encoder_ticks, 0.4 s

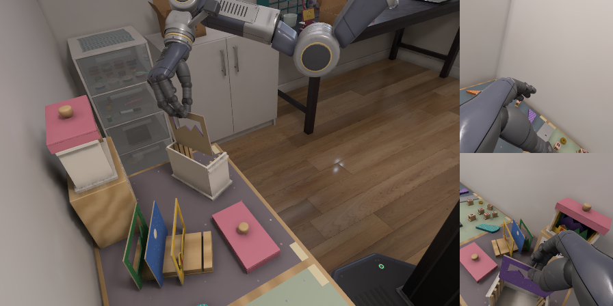R joints 35 44 0 60 50 -99 -46, 546 -337 206, -10 40 -91, 87 49 11, 0, tips 15 41 124, 24 54 125, 6 54 125, -10 42 56, -22 41 51. L joints 31 -21 2 129 25 -40 40, 430 322 272, 80 -33 -50, -44 -89 -13, 96, tips 15 12 123, 21 -106 124, 4 -106 125, -13 -107 122, -28 -104 102. Torso joints 739. Base. Camera 611 196 511, -22 -74 -63, -94 34 -8
2448,2553,2043,2735,2616,922,1520,0,15,41,124,24,54,125,6,54,125,-10,42,56,-22,41,51,2404,1805,2070,3519,2330,1592,2508,96,15,12,123,21,-106,124,4,-106,125,-13,-107,122,-28,-104,102,739,0,0,2048

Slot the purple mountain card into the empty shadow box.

2450,2548,2040,2724,2610,937,1502,0,16,53,119,23,47,122,6,48,122,-11,42,56,-21,41,51,2404,1805,2070,3519,2330,1592,2508,96,15,12,123,21,-106,124,4,-106,125,-13,-107,122,-28,-104,102,739,0,0,2048
